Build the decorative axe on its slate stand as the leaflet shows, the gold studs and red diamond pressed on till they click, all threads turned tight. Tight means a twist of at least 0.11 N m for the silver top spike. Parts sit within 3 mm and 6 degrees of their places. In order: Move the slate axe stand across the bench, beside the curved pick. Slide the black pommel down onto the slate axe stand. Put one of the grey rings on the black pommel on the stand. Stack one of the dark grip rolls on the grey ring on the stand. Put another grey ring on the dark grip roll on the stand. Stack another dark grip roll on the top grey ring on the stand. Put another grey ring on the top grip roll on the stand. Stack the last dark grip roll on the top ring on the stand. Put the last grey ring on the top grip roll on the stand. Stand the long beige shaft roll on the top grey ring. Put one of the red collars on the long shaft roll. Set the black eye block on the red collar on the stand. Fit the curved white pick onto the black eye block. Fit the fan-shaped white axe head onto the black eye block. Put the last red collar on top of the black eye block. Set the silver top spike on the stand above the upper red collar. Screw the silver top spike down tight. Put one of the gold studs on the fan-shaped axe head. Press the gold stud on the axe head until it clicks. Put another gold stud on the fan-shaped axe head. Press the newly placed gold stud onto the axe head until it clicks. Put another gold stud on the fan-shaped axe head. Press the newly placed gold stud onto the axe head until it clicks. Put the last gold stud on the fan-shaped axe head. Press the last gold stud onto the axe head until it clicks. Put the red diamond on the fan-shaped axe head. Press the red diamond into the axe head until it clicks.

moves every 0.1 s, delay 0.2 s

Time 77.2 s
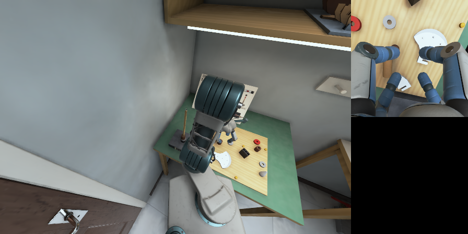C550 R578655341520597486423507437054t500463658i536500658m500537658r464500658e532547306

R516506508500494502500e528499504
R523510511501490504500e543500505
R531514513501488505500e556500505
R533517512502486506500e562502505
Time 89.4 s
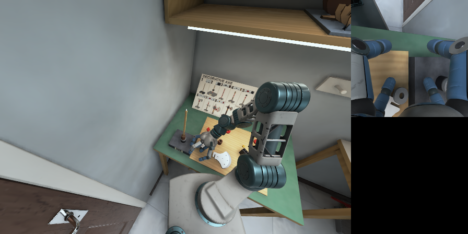C550 R536671328446581476459500591089t500446657i554500658m500554657r446500657e581556316

R501497531500499500500
R500500529
R499502526
R498503523
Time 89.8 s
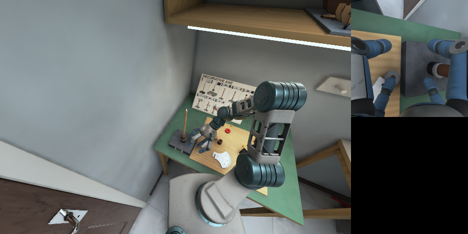C550 R536669340447581475457500590089t500446657i554500658m500554657r446500657e581558321

R498503518
R498503512
R499501507
R499500502
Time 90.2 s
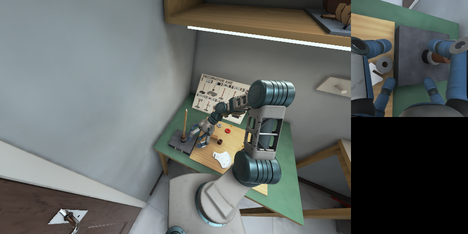C550 R536670348447581475457500590089t500446657i554500658m500554657r446500657e580561326

hold
hold
hold
R500504500
